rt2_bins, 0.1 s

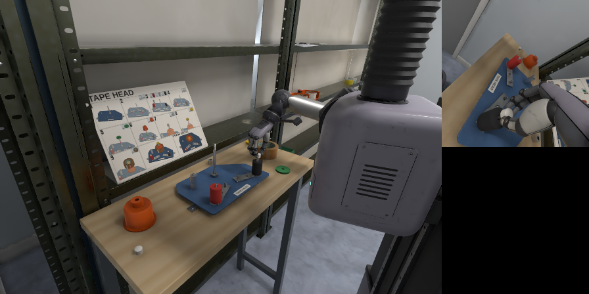R 298 -315 1006, 1 0 -100, 56 83 1, 11, tips 13 26 105, 20 50 105, 5 49 106, -8 36 48. Base. Camera 148 439 1370, 33 -85 -41, -93 -37 2

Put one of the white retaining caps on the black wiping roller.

0 128 128 126 128 128 128 255 128 128 128 128 128 128 128 128 128 128 128 128 128 128 128
